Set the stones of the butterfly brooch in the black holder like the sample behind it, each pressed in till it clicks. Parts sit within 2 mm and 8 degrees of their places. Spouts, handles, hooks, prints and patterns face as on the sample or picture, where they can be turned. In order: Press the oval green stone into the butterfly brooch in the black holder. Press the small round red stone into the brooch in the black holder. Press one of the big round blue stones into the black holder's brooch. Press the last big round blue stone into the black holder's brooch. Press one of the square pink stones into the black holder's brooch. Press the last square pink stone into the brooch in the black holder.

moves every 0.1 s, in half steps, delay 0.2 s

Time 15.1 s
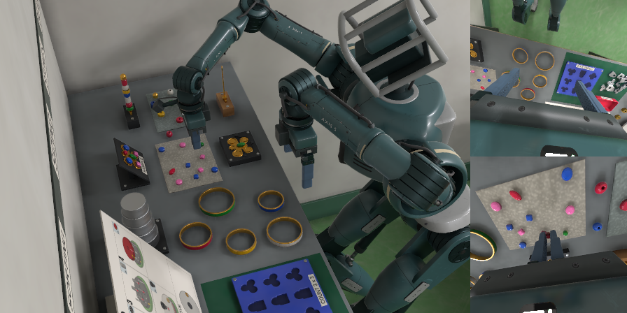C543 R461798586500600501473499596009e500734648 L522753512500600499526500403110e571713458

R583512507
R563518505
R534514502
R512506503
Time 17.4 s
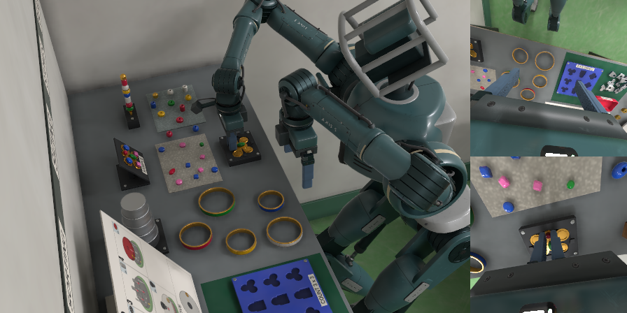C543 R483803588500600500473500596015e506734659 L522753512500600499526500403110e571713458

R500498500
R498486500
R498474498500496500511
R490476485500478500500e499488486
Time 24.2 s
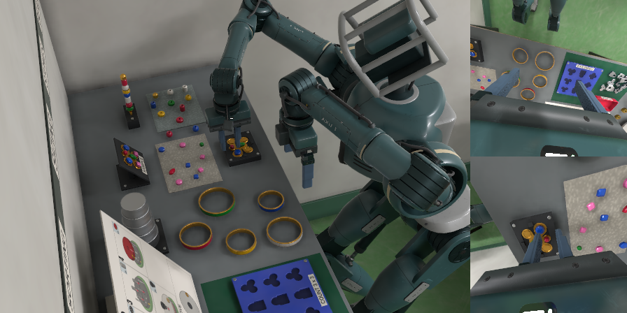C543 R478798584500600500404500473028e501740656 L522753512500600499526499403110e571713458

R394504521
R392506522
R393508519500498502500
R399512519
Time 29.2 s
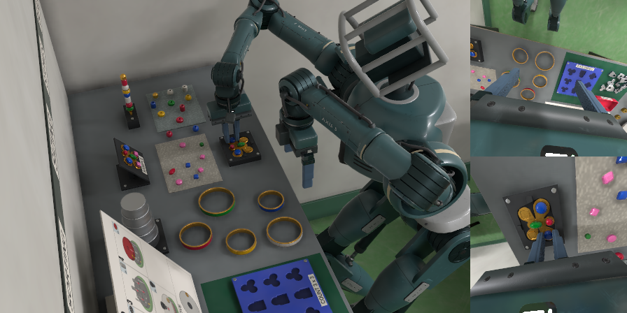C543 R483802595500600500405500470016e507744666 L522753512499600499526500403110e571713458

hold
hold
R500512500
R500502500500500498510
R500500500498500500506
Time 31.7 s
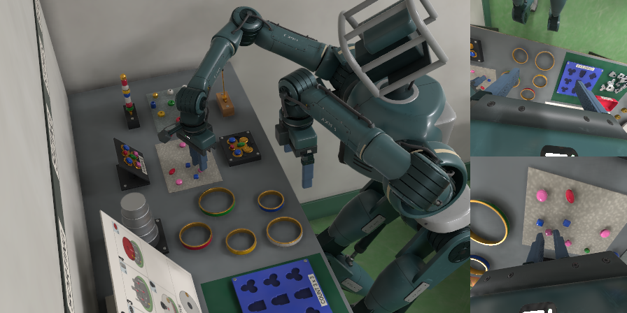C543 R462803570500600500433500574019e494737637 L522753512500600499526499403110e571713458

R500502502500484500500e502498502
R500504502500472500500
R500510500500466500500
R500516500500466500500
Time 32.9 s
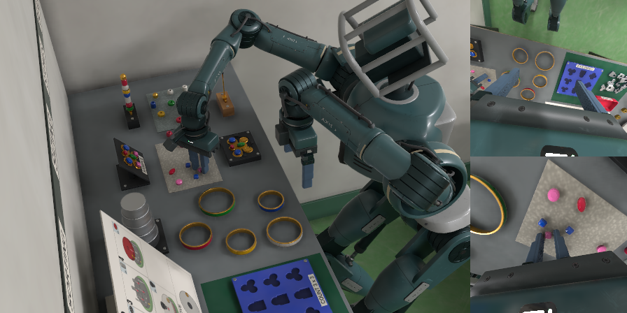C543 R462806570500600500416500554016e494740637 L522753512500600499526499403110e571713458

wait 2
R500486500
R504472502500498500500
R523462512500482500500
R547466523500464498500
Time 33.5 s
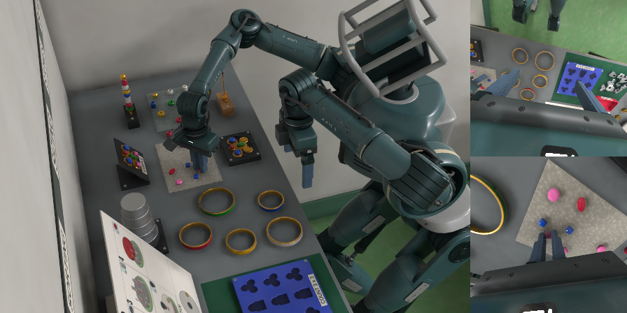C543 R462804570500600500416500554012e494739638 L522753512500600499526499403110e571713458

R572474535500446498500
R587482543500434500500e531490565
R593492546500428500500
R593502544500428498500
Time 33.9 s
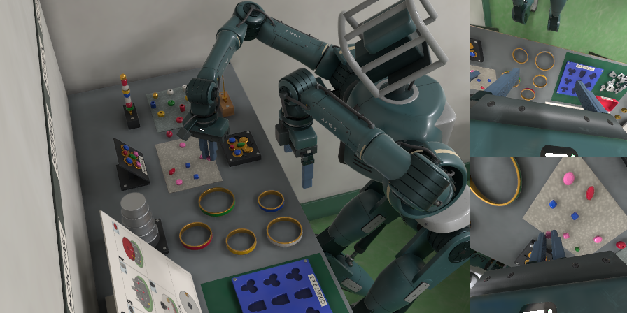C543 R471798574500600500405500532012e497737645 L522753512500600499526500403110e571713458

R580514538500438498500
R561520530500452498500
R536514516502472500500
hold
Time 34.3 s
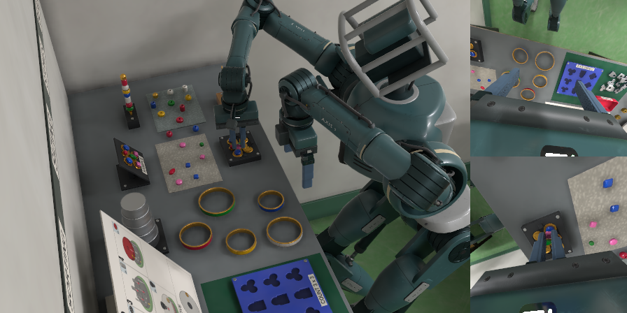C543 R491799584500600500402500479012e504739660 L522753512500600499526500403110e571713458

hold
hold
R500506502
R500510502
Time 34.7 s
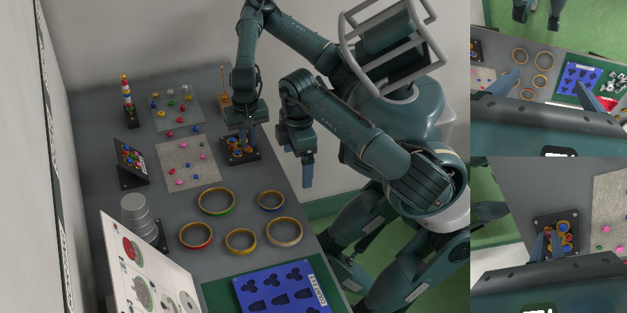C543 R494800586500600501404500471012e504740660 L522753512500600499526500403110e571713458

R500512500
R498512500
R500514500
R500514500
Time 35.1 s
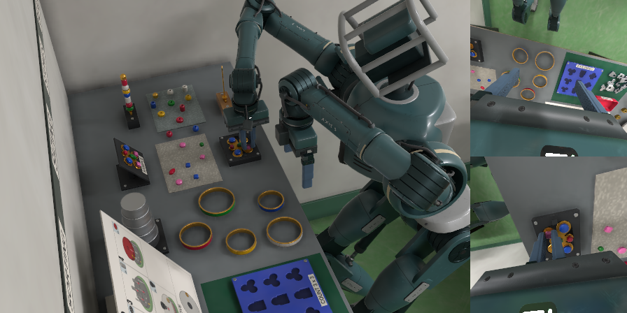C543 R494802586500600500404500471012e504740660 L522753512500600499526499403110e571713458

R500522500
R500526500500500498500
R500524500
Re498504500
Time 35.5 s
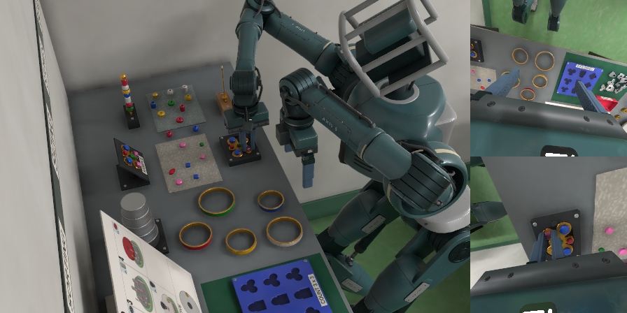C543 R494803586499600500404499471011e504741660 L522753512499600499526500403110e571713458

hold
hold
R500512500
R500504500500500498510
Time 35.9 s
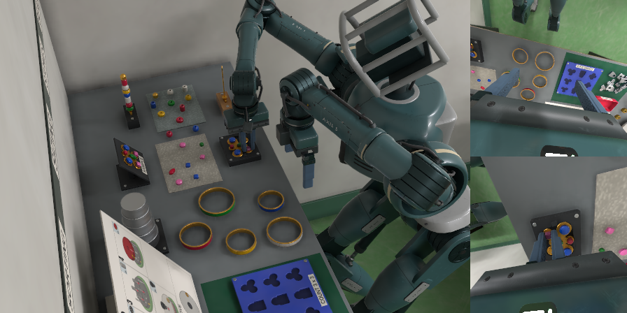C543 R494803586499600500404499471012e504741660 L522753512499600499526500403110e571713458

R500502500500500498506
R500502500
hold
R500496500
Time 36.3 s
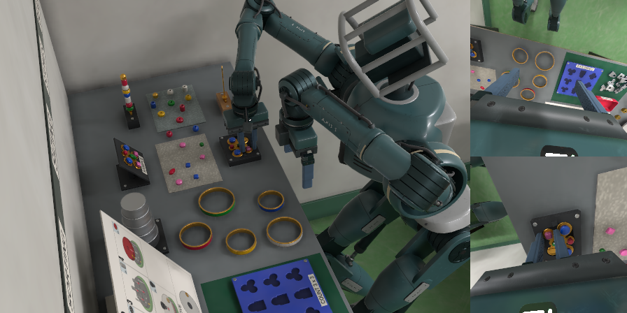C543 R494803586501600500404501471018e504741660 L522753512500600499526499403110e571713458

R500484500
R496474498500502500506
R476476499500510500500
R453484497500522500500
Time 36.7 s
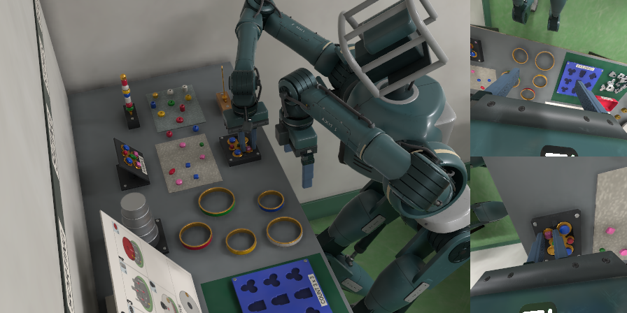C543 R494801586501600500404501471018e504740660 L522753512500600499526499403110e571713458

R431494493500532500500e490492479
R417500493502540500500e485492471
R409506492500542500500e480498466
R411514491500542500500
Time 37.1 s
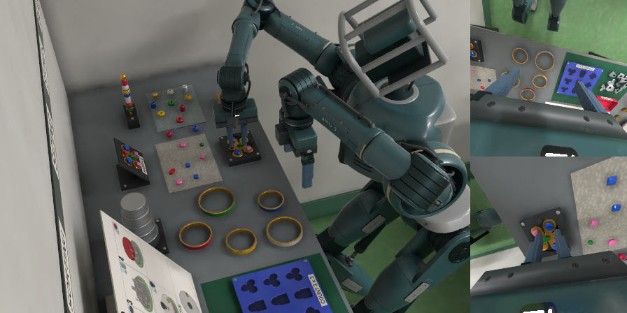C543 R485798585501600500401501485024e503739658 L522753512500600499526499403110e571713458

R423522492500536502500
R439528494500528502500
R466520498500516502500
hold
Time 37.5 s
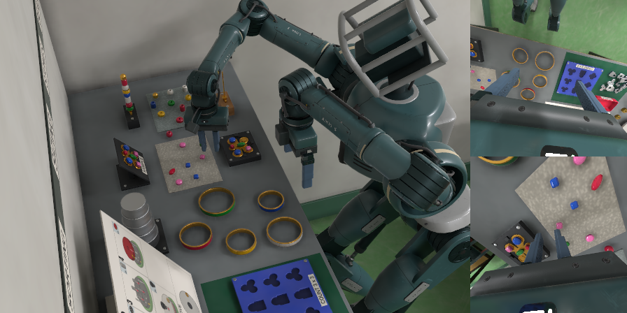C543 R467801583501600500401501514024e499740651 L522753512500600499526499403110e571713458

hold
R500500500500500500500
R500500500
hold
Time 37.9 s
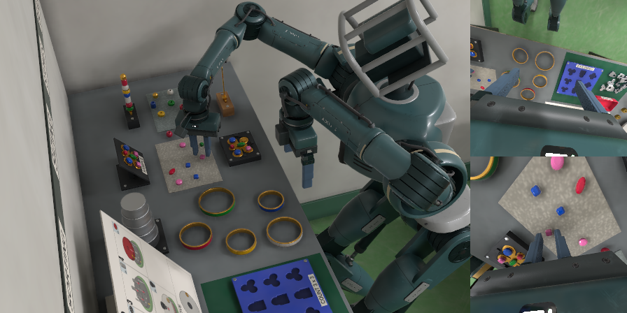C543 R462803583501600500402500522024e497741649 L522753512500600499526499403110e571713458

R500506500
R500514500
R500516500
R500510500
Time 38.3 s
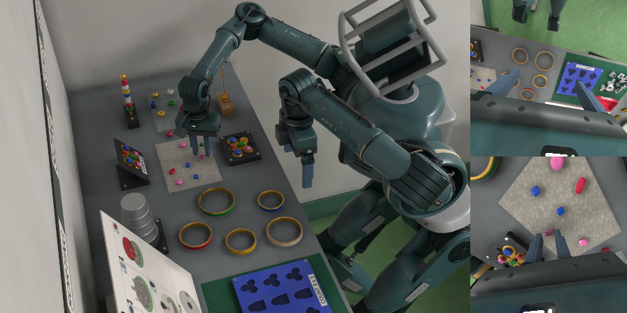C543 R462804583501600500402501522024e497741649 L522753512500600499526500403110e571713458

R500504500
hold
R500500500500500500476
R500500500
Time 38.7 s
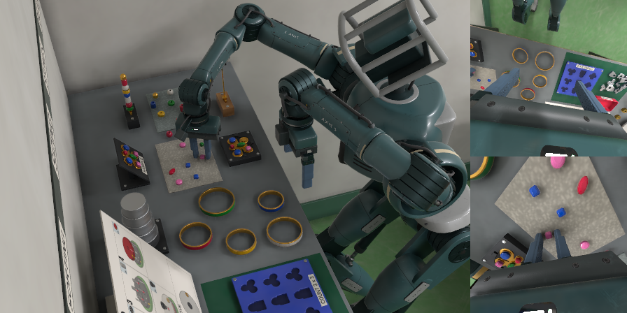C543 R462806583501600500402501522024e497742649 L522753512500600499526500403110e571713458

hold
hold
hold
hold
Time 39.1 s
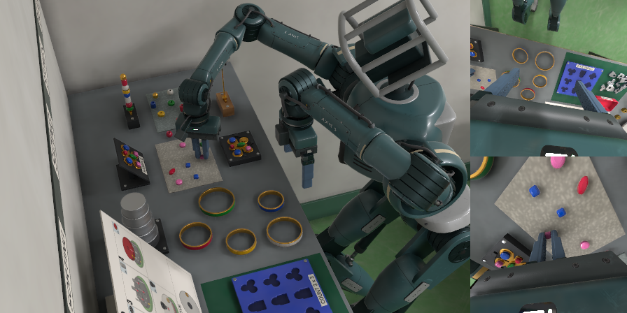C543 R462806583501600500402501522011e497742649 L522753512500600499526499403110e571713458

R500486500
R504472502500498500500
R521464510500490500500
R542466518500478500500
R563472527500468500500
R576482536500460500500e534498555
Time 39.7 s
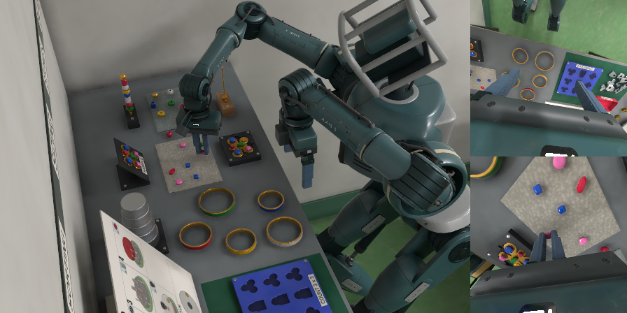C543 R464801584501600500402501519011e498740651 L522753512500600499526500403110e571713458

R583494539500458500500e538502558
R582502538500458500500e536508555
R572512531500464498500
R555518524500472498500
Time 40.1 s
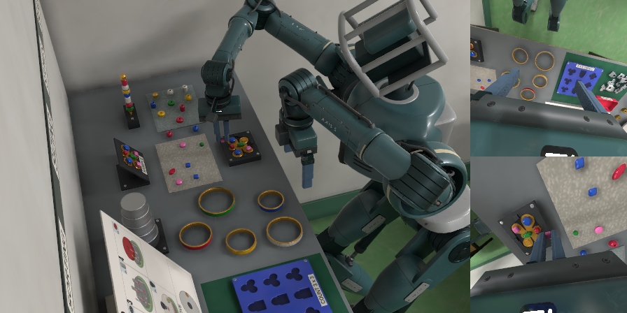C543 R481797592500600500401500488011e507741664 L522753512500600499526500403110e571713458

R532516513500484500500
R511506505500494500500
hold
hold
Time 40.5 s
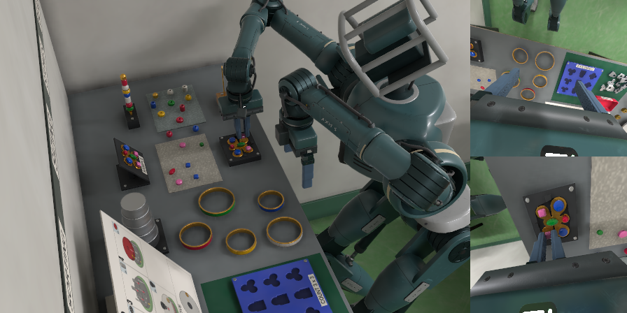C543 R491800596499600500404499472011e510743669 L522753512500600499526499403110e571713458

R500506500
R502510500
R500512500
R500510498
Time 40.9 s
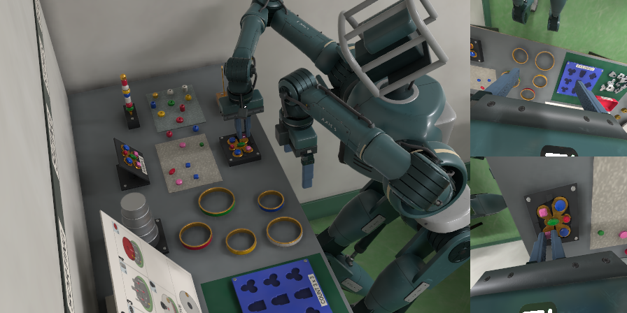C543 R491801596500600500404500471011e510744669 L522753512500600499526500403110e571713458

R500512500
R500514500
R500518500
R500524500
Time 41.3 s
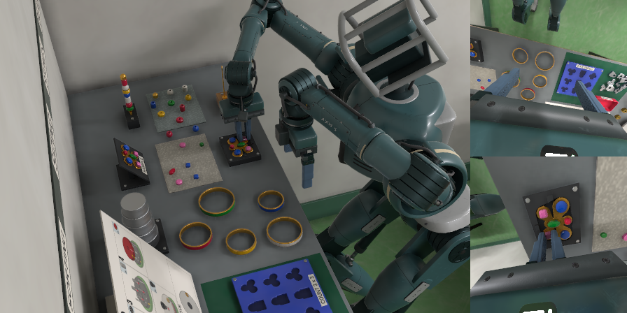C543 R491802596500600500404500471011e509744669 L522753512500600499526500403110e571713458

hold
hold
hold
R500512500
R500504500500500498510
